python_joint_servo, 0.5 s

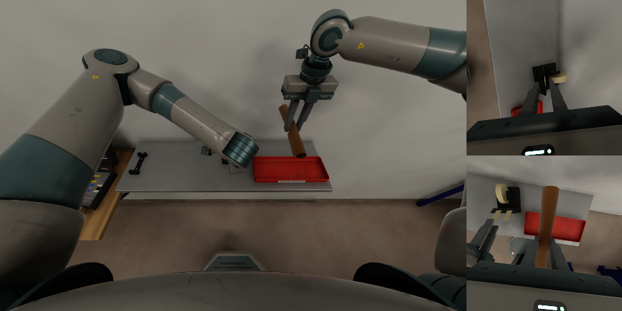R joints 102 43 -89 115 -78 95 -109, 537 -204 1150, 0 0 -100, 1 -100 0, 27. L joints 95 9 -110 129 54 -97 42, 526 7 1020, 60 10 -79, 78 12 61, 26. Torso joints 790. Base. Head 0 52. Camera 132 -2 1508, 62 0 -79, 0 -100 0
right.servo_j([1.779, 0.759, -1.545, 2.004, -1.370, 1.656, -1.895])
right.gripper.move(0.027)
left.servo_j([1.665, 0.155, -1.912, 2.248, 0.938, -1.701, 0.731])
left.gripper.move(0.026)
torso.move(0.790)
base.move(0.000, 0.000, 0.000)
head.move(0.000, 0.900)

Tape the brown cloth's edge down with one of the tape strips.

right.servo_j([1.781, 0.757, -1.543, 2.003, -1.368, 1.658, -1.893])
right.gripper.move(0.000)
left.servo_j([1.641, 0.171, -1.940, 2.210, 0.893, -1.668, 0.703])
